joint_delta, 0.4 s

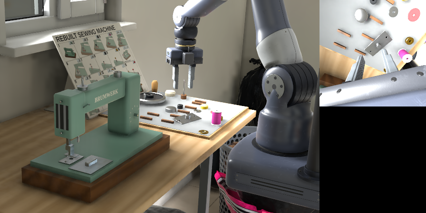R joints 26 32 91 0 58 19, 448 -192 130, -1 0 -100, -71 -70 0, 40. Torso joints 513. Base. Camera -222 1313 558, 43 -85 -29, -89 -46 4

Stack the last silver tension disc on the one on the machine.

R595594457499449406500 B500500500
